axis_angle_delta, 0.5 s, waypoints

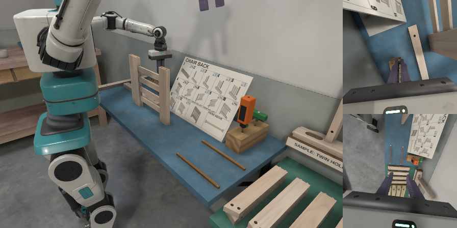R 447 -350 540, 18 -14 -97, 96 23 14, 48. L 517 263 120, 0 0 -100, -100 -9 0, 6. Base. Camera 97 -910 563, 34 81 -49, 92 -38 1

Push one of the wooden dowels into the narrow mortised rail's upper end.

right position: 0.0 0.0 0.0
left position: -4.3 -14.7 12.7; rotation: 0.45 0.04 0.89 0.5; gripper: 0.0
base: 0.0 0.0 0.0
